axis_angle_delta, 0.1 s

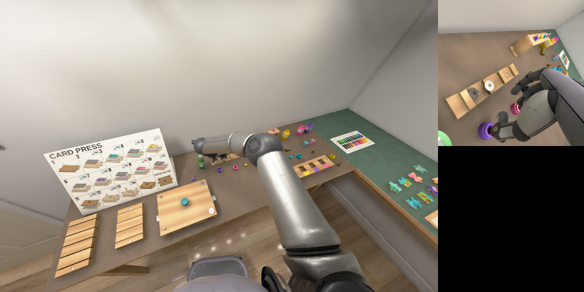R 586 -51 870, 0 0 -100, 50 -86 0, 20, tips 14 17 90, 14 62 92, 6 37 62, -8 34 55. Base. Head -5 49. Camera 129 -8 1494, 66 -6 -75, -9 -100 0

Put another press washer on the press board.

position: 3.8 -2.8 -1.7; rotation: 0.06 -0.77 0.63 0.4; gripper: 2.0; thumb: 0.0 -0.1 0.1; index: 0.0 0.0 0.0; middle: 0.0 0.0 -0.1; ring: 0.0 0.0 0.0
base: 0.0 0.0 0.0
